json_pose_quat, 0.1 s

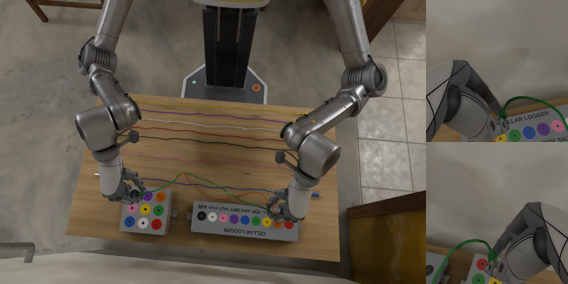R 731 -191 234, 7 41 -91, 99 -14 1, 2, tips 17 38 134, 17 64 135, 7 49 68, -11 47 61. L 735 177 194, 7 -40 -91, -99 -16 -1, 0, tips 17 -39 134, 17 -62 135, 7 -48 68, -11 -46 60. Base. Camera 829 27 1045, -31 -4 -95, -10 99 -1
{"right": {"position": [0.731, -0.191, 0.234], "rotation": [0.136, -0.737, -0.640, -0.166], "gripper": 0.002, "thumb": [0.017, 0.038, 0.134], "index": [0.017, 0.064, 0.135], "middle": [0.007, 0.049, 0.068], "ring": [-0.011, 0.047, 0.061]}, "left": {"position": [0.735, 0.177, 0.194], "rotation": [0.131, 0.743, -0.636, 0.160], "gripper": 0.000, "thumb": [0.017, -0.039, 0.134], "index": [0.017, -0.062, 0.135], "middle": [0.007, -0.048, 0.068], "ring": [-0.011, -0.046, 0.060]}, "base": [0.000, 0.000, 0.000]}

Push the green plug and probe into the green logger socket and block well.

{"right": {"position": [0.753, -0.175, 0.205], "rotation": [0.178, -0.731, -0.623, -0.215], "gripper": 0.000, "thumb": [0.017, 0.052, 0.130], "index": [0.019, 0.052, 0.131], "ring": [-0.011, 0.046, 0.061]}, "left": {"position": [0.755, 0.166, 0.165], "rotation": [0.174, 0.736, -0.619, 0.213], "thumb": [0.018, -0.050, 0.130], "index": [0.019, -0.050, 0.130], "middle": [0.007, -0.049, 0.068], "ring": [-0.011, -0.046, 0.061]}}
